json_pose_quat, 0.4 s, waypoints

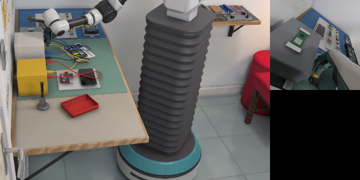R 389 -589 59, 4 -5 -100, -79 -61 0, 13, tips 16 34 124, 24 62 125, 6 62 125, -10 40 61, -21 40 55. Base. Camera 1814 636 1020, -75 -36 -56, -48 88 8
{"arm": {"position": [0.389, -0.589, 0.059], "rotation": [0.015, 0.897, -0.441, 0.031], "gripper": 0.013, "thumb": [0.016, 0.034, 0.124], "index": [0.024, 0.062, 0.125], "middle": [0.006, 0.062, 0.125], "ring": [-0.010, 0.040, 0.061], "little": [-0.021, 0.040, 0.055]}, "base": [0.000, 0.000, 0.000]}

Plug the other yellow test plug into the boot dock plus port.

{"arm": {"position": [0.386, -0.588, 0.069], "rotation": [0.011, 0.904, -0.425, 0.049], "gripper": 0.043, "thumb": [0.015, 0.018, 0.124], "index": [0.024, 0.076, 0.125], "middle": [0.006, 0.076, 0.125], "ring": [-0.010, 0.040, 0.064], "little": [-0.021, 0.039, 0.059]}}
